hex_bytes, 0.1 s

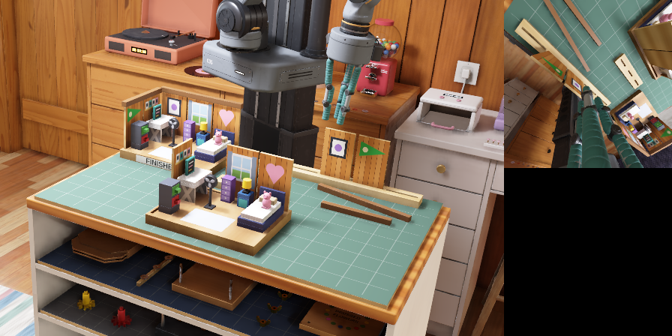R 231 491 1534, -9 100 4, -44 0 -90, 26. Base. Camera 681, 3 38 92, 100 -7 0

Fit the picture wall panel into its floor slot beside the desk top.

82C7BF831800800800CB1800800800
